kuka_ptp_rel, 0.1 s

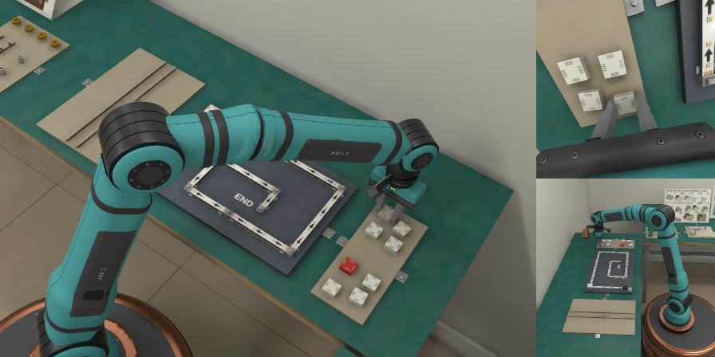R joints 50 15 96 0 69 -33, 533 -554 15, 0 0 -100, 29 96 0, 29. Camera -392 -541 1179, 60 18 -78, 36 -93 7

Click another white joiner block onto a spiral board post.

PTP_REL {A1 0.04, A2 -0.22, A3 -0.74, A4 0.00, A5 0.96, A6 -0.04}
GRIP(0.2)
